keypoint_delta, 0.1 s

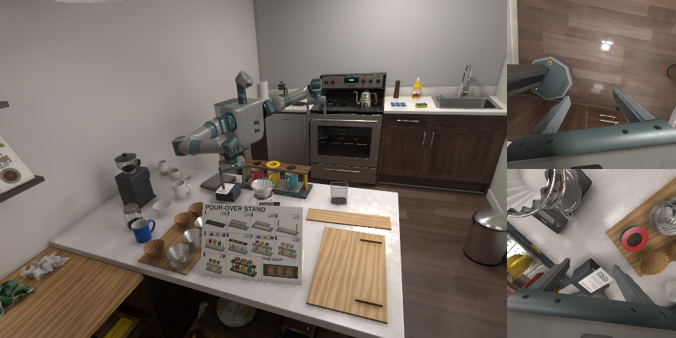R -182 765 1370, -7 97 23, -95 1 -32, 104. L 405 675 2092, 0 100 0, 100 0 -8, 104. Base. Camera 923, -4 45 89, 100 10 0

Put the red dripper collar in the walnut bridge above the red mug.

R451530451495498511495497511 L500500500 B500500500
